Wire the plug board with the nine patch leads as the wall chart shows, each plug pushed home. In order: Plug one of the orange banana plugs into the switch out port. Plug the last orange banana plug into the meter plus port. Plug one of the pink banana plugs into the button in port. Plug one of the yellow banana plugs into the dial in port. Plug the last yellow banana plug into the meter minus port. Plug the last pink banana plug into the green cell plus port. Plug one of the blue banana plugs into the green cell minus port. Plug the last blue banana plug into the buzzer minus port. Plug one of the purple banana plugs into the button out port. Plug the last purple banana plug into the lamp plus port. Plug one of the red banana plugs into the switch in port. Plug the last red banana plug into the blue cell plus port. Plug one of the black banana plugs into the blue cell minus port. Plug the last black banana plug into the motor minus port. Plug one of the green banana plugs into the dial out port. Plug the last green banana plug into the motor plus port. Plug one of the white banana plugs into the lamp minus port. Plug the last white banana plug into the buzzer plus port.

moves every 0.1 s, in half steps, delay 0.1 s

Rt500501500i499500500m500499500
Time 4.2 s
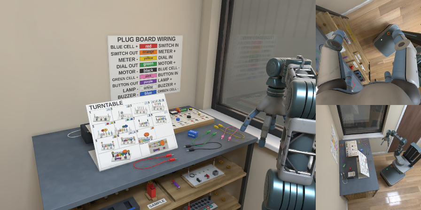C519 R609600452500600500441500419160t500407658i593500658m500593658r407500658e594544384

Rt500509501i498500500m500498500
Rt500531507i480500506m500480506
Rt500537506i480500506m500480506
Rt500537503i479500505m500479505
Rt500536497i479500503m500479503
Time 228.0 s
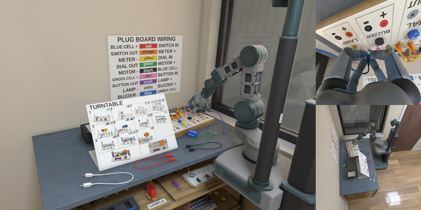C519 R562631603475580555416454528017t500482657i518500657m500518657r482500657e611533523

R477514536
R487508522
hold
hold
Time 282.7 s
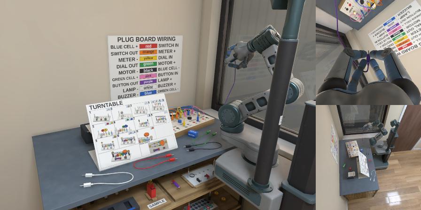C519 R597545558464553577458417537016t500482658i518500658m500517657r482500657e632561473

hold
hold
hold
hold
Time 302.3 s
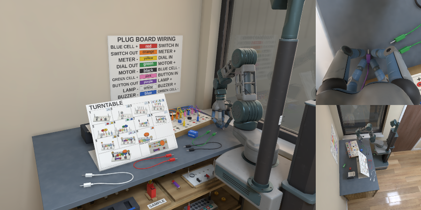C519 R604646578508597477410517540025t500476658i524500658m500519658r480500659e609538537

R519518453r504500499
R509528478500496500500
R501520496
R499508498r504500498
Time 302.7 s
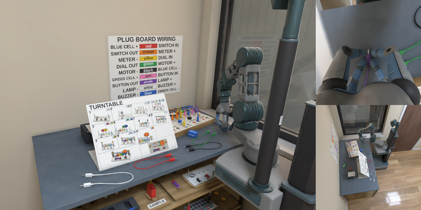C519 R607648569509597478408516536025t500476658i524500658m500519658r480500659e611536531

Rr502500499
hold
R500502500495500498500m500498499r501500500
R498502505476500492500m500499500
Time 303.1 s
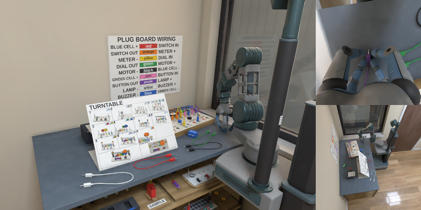C519 R607649569509597479408516536025t500476658i524500658m500519658r481500658e611536531

R495500510455500482500t500499500i501500500m500501500r499500500
R494500513445500477500t500496500i504500500m500503500r497500500
R494502513447500477500t500499500i501500500m500503500
R495502510457500481500r497500500
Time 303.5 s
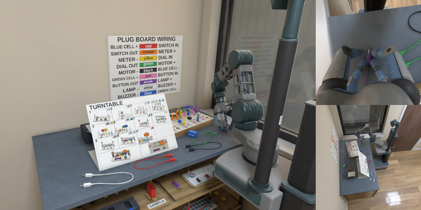C519 R607648570519587454411535529027t500474658i525500658m500520658r480500658e605542548

R495502508467500486500m500502500
R496502508473500489500m500503500
R496502508475500490500r498500500
R497502503483500493500
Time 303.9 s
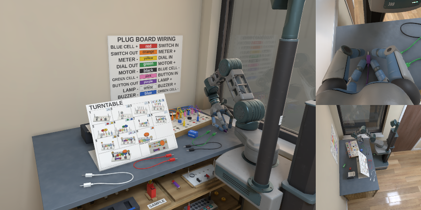C519 R606648571527571435415549519029t500474658i526500658m500522658r478500658e600555563

R498500501492500496500m500502501r498500501
hold
Rr498500501
hold
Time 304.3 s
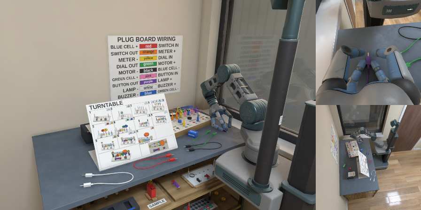C519 R606648571530563428417555513030t500474658i525500658m500523658r478500658e600562566

hold
Rm500502501
hold
hold
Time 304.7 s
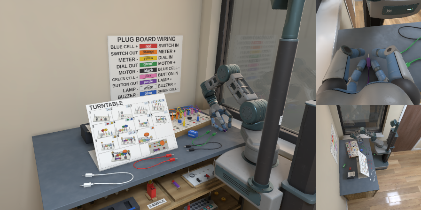C519 R606648571530563428417555513030t500474658i525500658m500523658r477500658e600562566

R495500508e518508498
R491500512e529516498
R497498510e522514496
Re511504500
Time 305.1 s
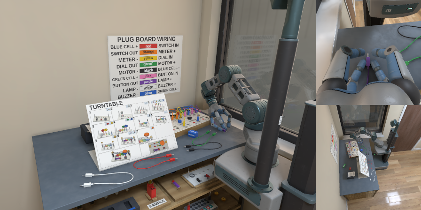C519 R605648572530563429417555513030t500474658i525500658m500523658r477500658e603564566

R499500503
Rm500500501r501500500
Rm500500501
Rm500500501
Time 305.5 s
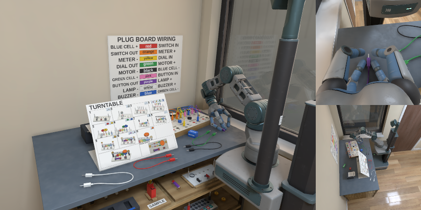C519 R605647573530563428417555513030t500474658i525500658m500524659r477500659e604564566

Rm500501500
hold
Rm500501499
hold
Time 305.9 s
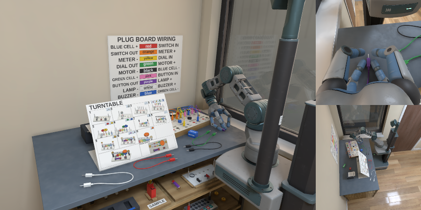C519 R605647573530563428417555513030t500474658i525500658m500523659r477500659e604564566

R499500503
R495500510
R495500515
R498500511
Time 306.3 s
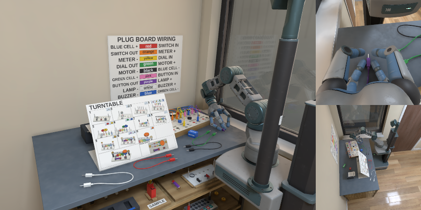C519 R604648574530563429417555513030t500474658i525500658m500523658r478500659e605566566

Rm500502500r498500500
Rr497500500
Rm500503501
Rr497500500
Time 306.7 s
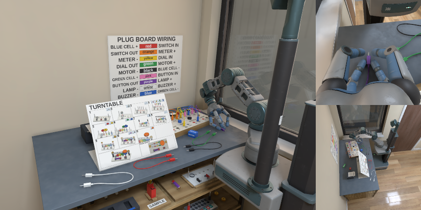C519 R604647575530563428417555513030t500474658i525500658m500524658r477500658e606567566

Rr497500500
R500502500m500503501
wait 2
Rt500508500i493500500m500492501r508500501
Rm500487496r513500497
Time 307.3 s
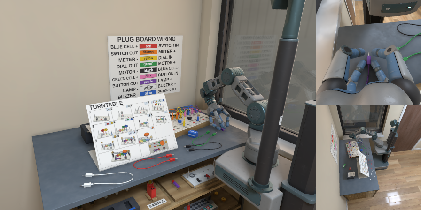C519 R604647575530563428417555513030t500475658i525500658m500524658r476500657e606567566

Rm500488496
Ri497500500m500492497r507500497
hold
hold
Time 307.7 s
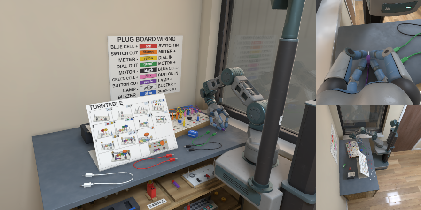C519 R604648575530563428417555513018t500482658i519500658m500519658r481500658e606567566

hold
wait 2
Rm500482491r517500492
Rr518500491
Rm500483491
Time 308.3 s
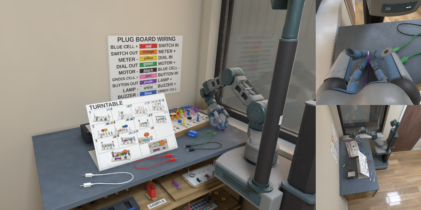C519 R604648575530563428417555513017t500482658i518500658m500518658r482500658e606567566

Rr516500491
hold
hold
hold
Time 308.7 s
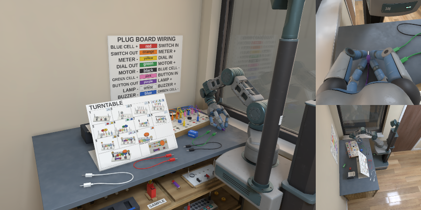C519 R604648575530563428417555513016t500482658i518500658m500518658r482500657e606567566

hold
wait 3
Re499490504
hold
R498490501e505484502
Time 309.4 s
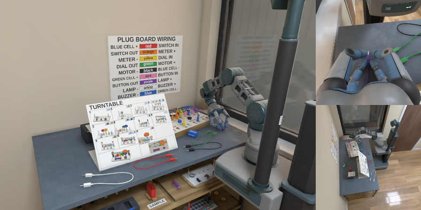C519 R604648575530563428417555513016t500482658i518500658m500518658r482500657e606566567

R500468500e511480494
R501438502509494507500
R496410501527484522500
R492388501544474535500
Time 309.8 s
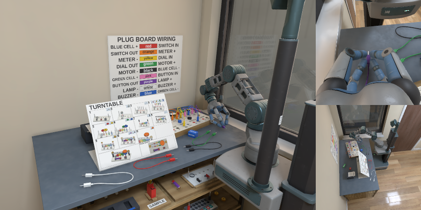C519 R604641576530565431416553513016t500482658i518500658m500518658r482500657e608561564

R490378502558468543500
R492376503566466547500
R493380505571468549500
R485392512573470550500
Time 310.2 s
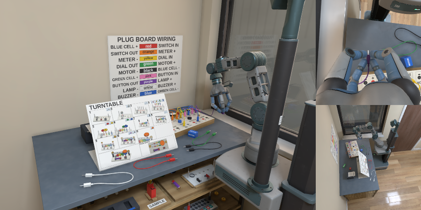C519 R601618577518593468403521508016t500482658i518500658m500518658r483500657e624540536

R470410522573474550500e602480370
R460454529567478550500
R456526533554482549500
R461586527537488544500
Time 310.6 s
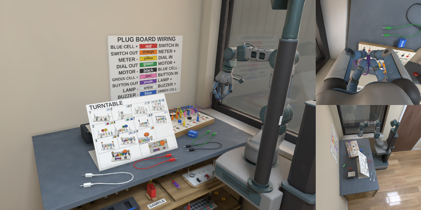C519 R595600582484597520402486490016t500482658i518500658m500518658r483500657e645534509

R478616514523498541500
R495622504513504536500
R499622503507506525500
R490600512504504516500
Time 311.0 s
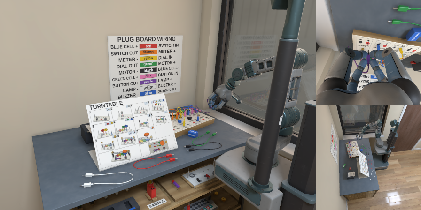C519 R589621587457582538410461481016t500482658i518500658m500518658r483500657e649535507

R472560527
R464526536
R464510536
R475502526500502500500
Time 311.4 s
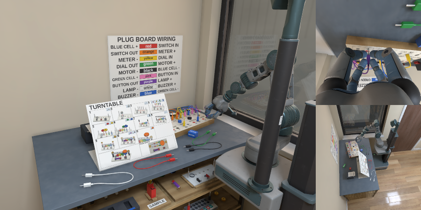C519 R584634591452578540412456481016t500482658i518500658m500518658r483500657e643536519

R488500513
hold
hold
hold
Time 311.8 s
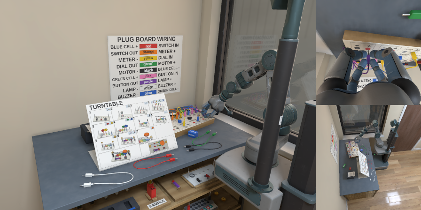C519 R581635595452578540412456482016t500482658i518500658m500518658r483500657e640537522

R502502499501502497500
R504504499
R502506499501502497500
R502508499
R500510500
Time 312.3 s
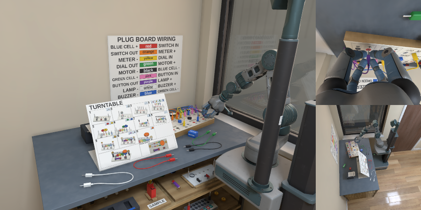C519 R581635595454578541411457483016t500482658i518500658m500518658r483500657e640537522

R500510500
R500510500
R501512497
R501516497
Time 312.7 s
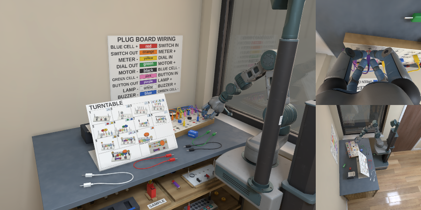C519 R581637595454578542411457483016t500482658i518500658m500518658r483500657e639537523

R502518499
hold
hold
hold
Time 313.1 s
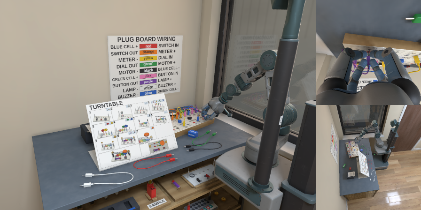C519 R581638595454578542412457483016t500482658i518500658m500518657r482500657e639538524

hold
R502504499
R500496500
R497494503
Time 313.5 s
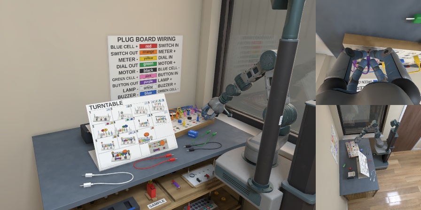C519 R581638595454578542412457483016t500482658i518500658m500517657r482500657e639538524

R493494505
R493498505
R493502505
R495504504
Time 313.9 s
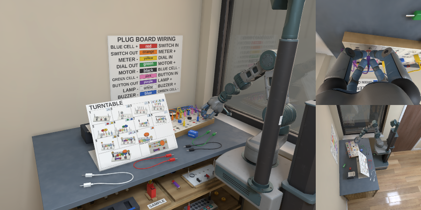C519 R580637596454579541411457483016t500482658i518500658m500517657r482500657e638538524

R496506501
R500506500
R500506500
R500504500
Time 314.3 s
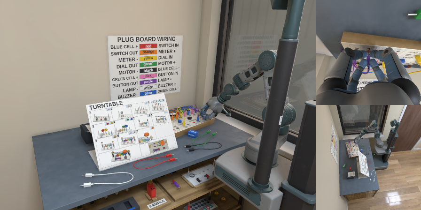C519 R579638596454579541411457483016t500482658i518500658m500517657r482500657e637538525

hold
hold
R503500497496500495500
R505500496493500492500
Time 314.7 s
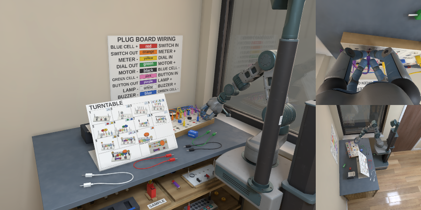C519 R579639596454579542411457483016t500482658i518500658m500517657r482500657e637538525

R505500496490500489500
R505498496486500486500
R507498495488500485500
R505500496491500488500
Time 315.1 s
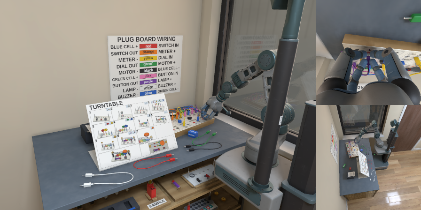C519 R580638595460585536408463486013t500482658i518500658m500514656r485500656e636538525

R506502498494500494500m500490495
R504504499m500492496r515500492
R502508499m500493497r516500491
R500508500m500495498r516499491
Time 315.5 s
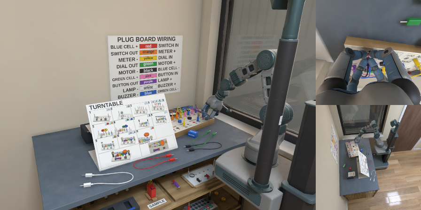C519 R581639595465588532406467487009t500482658i518500658m500511654r484500656e635538526

Rm500496498r517499490
hold
hold
hold
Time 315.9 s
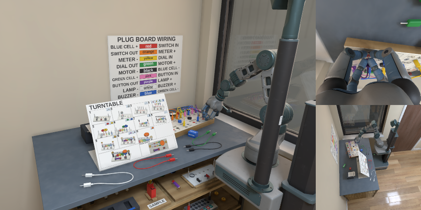C519 R581639595465588532406467487009t500482658i518500658m500510654r484500657e635538526

hold
hold
hold
hold
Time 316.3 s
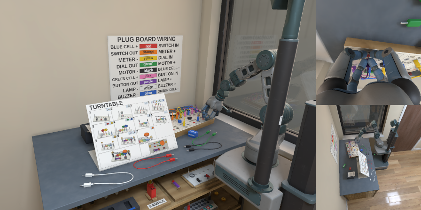C519 R581639595465588532406467487009t500482658i518500658m500510654r484500657e635538526

hold
hold
hold
hold
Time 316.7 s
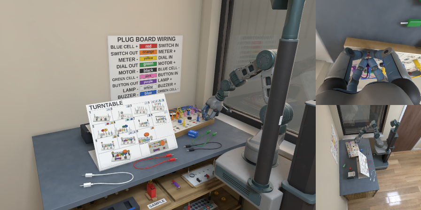C519 R581639595465588532406467487009t500482658i518500658m500511654r484500657e635538526

hold
hold
hold
Rr516500491
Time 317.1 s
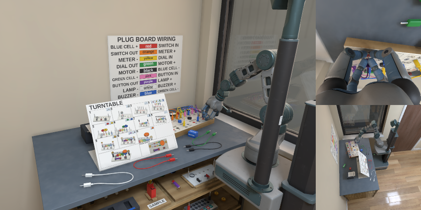C519 R581639595465588532406467487009t500482658i518500658m500511654r484500656e635538526

R500500500m500498499r508500496
R502498499m500501500r499500500
R502496499t500497500i503500500m500503500r497500500
R501494497t500495500i505500500m500505500r495500500
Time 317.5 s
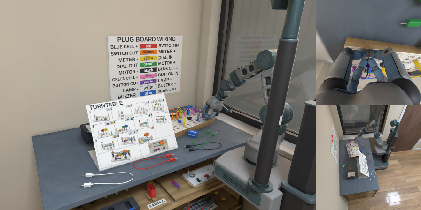C519 R582639595465588532406467487010t500482658i518500658m500511654r483500656e635538526

Rt500488500i511500500m500513502r488500501
R500496500m500514502
Rm500512503
Rt500498500m500508501r496500500
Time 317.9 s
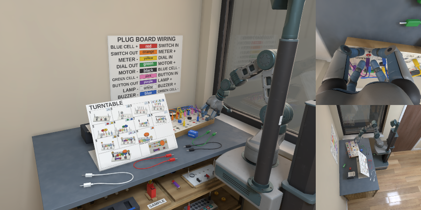C519 R582638594465588532406467487030t500472658i527500658m500521656r474500657e635537525

R498498501497504497500m500504501
R495496504492508495500
R490494508484512491500
R487494511476518485500m500501500
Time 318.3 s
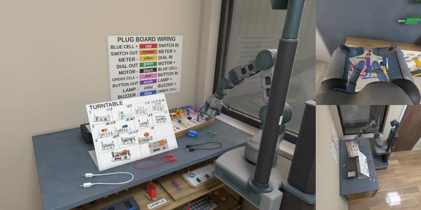C519 R581638595468590529405469492039t500470658i529500658m500529657r471500657e634537526

R486492514472524480500
R484492514469526479500
R482494515470528477500
R484498514472526476500
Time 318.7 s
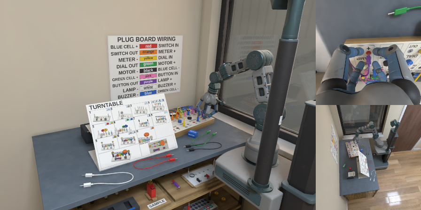C519 R579636597485598513402483514040t500470658i529500658m500529657r471500657e626539533

R485498512478522480500
R491498510486518484500e463522534
R496500506492510490500
hold
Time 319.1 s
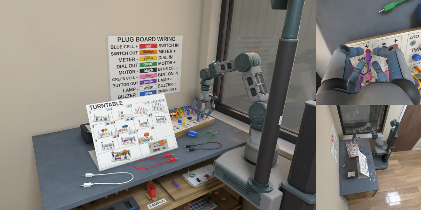C519 R577636599500600500405500530040t500470658i529500658m500530657r471500657e615544543

hold
hold
Rt500505500i494500500m500496500r504500500
hold
Rt500505500m500496500r504500500
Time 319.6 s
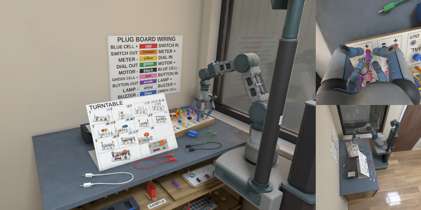C519 R577636599500600500405500530039t500471658i529500658m500529657r471500657e614545544

Rt500506500i494500500m500496500r504500500
Rt500505500i494500500m500496500r504500500
Rt500506500i494500500m500496500r504500500
Rt500506500i494500500m500496500r504500500
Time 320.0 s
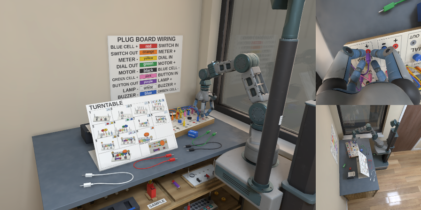C519 R577636599500600500405500530026t500479658i521500658m500524657r476500657e614545544

Rt500506500i494500500m500496500r504500500
Rt500506499i494500499m500496500r504500500
Rt500506499i494500499m500496500r504500500
Rt500505500i495500500m500496500r504500500
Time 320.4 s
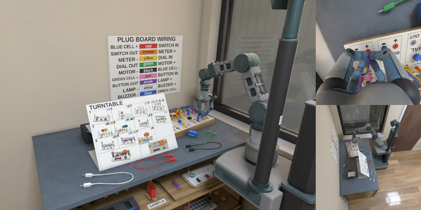C519 R577636599500600500405500530015t500486658i514500658m500519657r481500657e614545544

Rt500502500i495500500m500495500r505500500
Rt500501499i498500499m500497499r503500499
Rt500504497i493500495m500493496r507500496
Rt500507496i489500493m500489494r511500494
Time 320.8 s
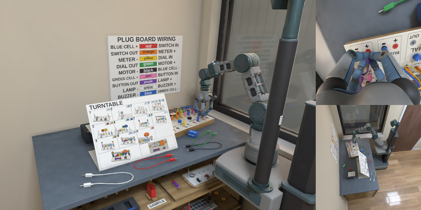C519 R577636599500600500405500530010t500488658i512500658m500517658r483500658e614544544

Rt500508496i488500493m500489494r511500494
Rt500507496i489500494
hold
hold
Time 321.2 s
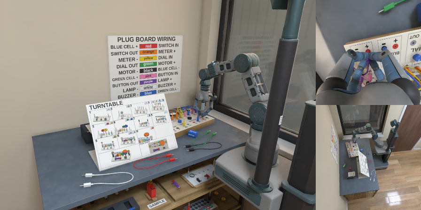C519 R577636599500600500405500530008t500489656i511500657m500516657r484500657e614545544

hold
R501500497
hold
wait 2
R502500499
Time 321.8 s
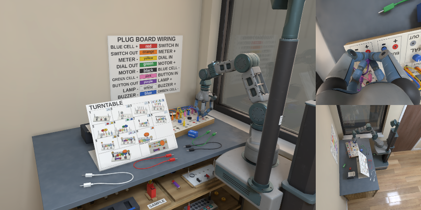C519 R577636599500600500405500530008t500489656i511500657m500516657r484500657e614544543

R503500497
R503502497
R503502497
R503502497
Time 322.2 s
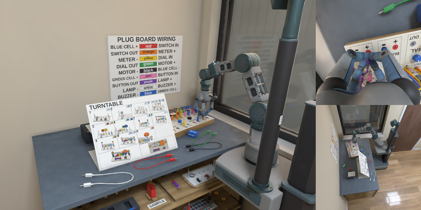C519 R577636599500600500405500530008t500489656i511500657m500516657r484500657e615544543

R503504497
R503506497
R502508499
hold
